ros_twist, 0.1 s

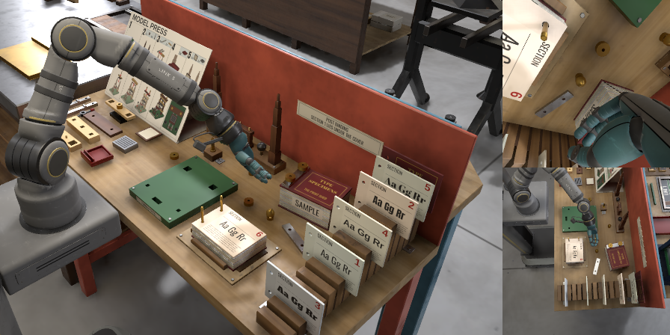R 451 -302 1033, -2 -97 -24, 53 19 -82, 10, tips 13 28 104, 18 51 105, 3 51 105. Base. Camera -235 -948 1765, 56 57 -60, 72 -69 3

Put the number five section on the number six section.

twist: {linear: {x: 0.146, y: -0.140, z: 0.021}, angular: {x: 0.12, y: -0.67, z: -0.06}}
gripper: {position: 0.010}
thumb: {thumb_x: 0.000, thumb_y: 0.000, thumb_z: 0.000}
index: {index_x: 0.000, index_y: 0.000, index_z: 0.000}
middle: {middle_x: 0.000, middle_y: 0.000, middle_z: 0.000}
cmd_vel: {linear: {x: 0.000, y: 0.000}, angular: {z: 0.00}}
